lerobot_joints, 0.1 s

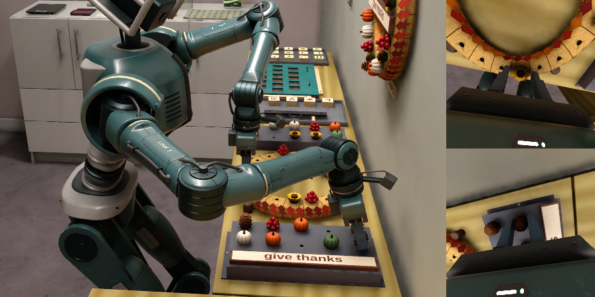R joints 80 53 -80 91 -107 77 -142, 562 -300 58, 30 1 -95, 0 -100 -1, 28. L joints 112 7 -110 115 -77 66 -78, 307 -28 65, 1 0 -100, 1 -100 0, 45. Torso joints 357. Base. Camera 359 -1385 769, -7 90 -43, 100 8 0
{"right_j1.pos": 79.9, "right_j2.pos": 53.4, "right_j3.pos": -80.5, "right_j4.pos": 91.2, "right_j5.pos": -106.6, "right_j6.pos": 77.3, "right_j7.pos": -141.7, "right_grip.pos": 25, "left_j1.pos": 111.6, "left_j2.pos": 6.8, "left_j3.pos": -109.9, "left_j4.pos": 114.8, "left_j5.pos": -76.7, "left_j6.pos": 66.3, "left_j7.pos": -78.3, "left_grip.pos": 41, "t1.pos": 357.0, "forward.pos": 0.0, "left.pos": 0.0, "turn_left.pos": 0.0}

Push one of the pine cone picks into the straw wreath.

{"right_j1.pos": 82.4, "right_j2.pos": 53.4, "right_j3.pos": -79.2, "right_j4.pos": 91.4, "right_j5.pos": -104.9, "right_j6.pos": 80.5, "right_j7.pos": -142.2, "right_grip.pos": 0, "left_j1.pos": 114.2, "left_j2.pos": 8.5, "left_j3.pos": -106.3, "left_j4.pos": 114.7, "left_j5.pos": -72.6, "left_j6.pos": 69.6, "left_j7.pos": -80.0, "left_grip.pos": 41, "t1.pos": 357.1, "forward.pos": -0.2, "left.pos": 0.0, "turn_left.pos": 0.0}
